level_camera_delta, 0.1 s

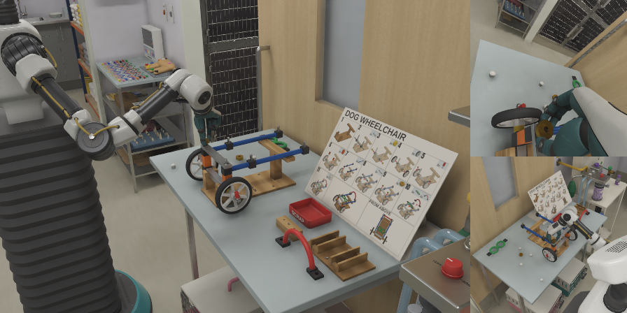R -125 561 1353, 2 100 -1, 13 0 99, 20, tips 16 29 124, 24 65 125, 7 63 124, -10 43 56, -22 42 51. Base. Camera 734, -2 42 91, 100 5 0

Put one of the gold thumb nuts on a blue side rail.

R499501500500552500486t503527490i498487496m499486494r500500500l501499501
